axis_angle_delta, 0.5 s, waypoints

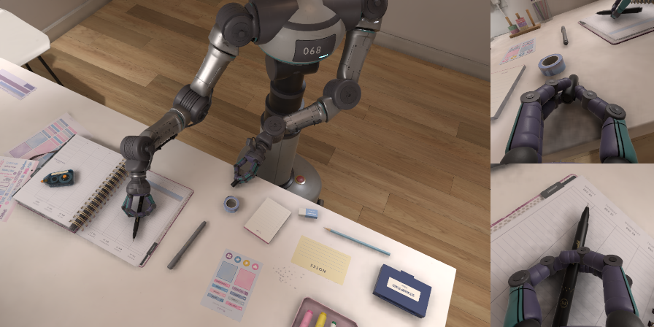R 346 -518 12, 72 -20 -67, 1 -95 30, 0, tips 0 -7 85, 8 -5 81, -8 7 86. L 299 -250 14, 60 -76 -24, -79 -51 -33, 2, tips 0 7 95, 8 -6 96, -8 -6 96. Camera 810 -414 825, -55 19 -81, 29 96 3

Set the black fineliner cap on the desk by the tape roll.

right position: 0.0 0.0 -0.4; thumb: 0.0 1.5 -1.3; index: 0.0 -0.1 0.1; middle: 0.0 -1.8 -2.2
left position: -0.1 0.0 -0.1; gripper: 0.0; thumb: 0.0 -1.1 -0.5; index: 0.0 1.0 -0.6; middle: 0.0 1.5 -0.8
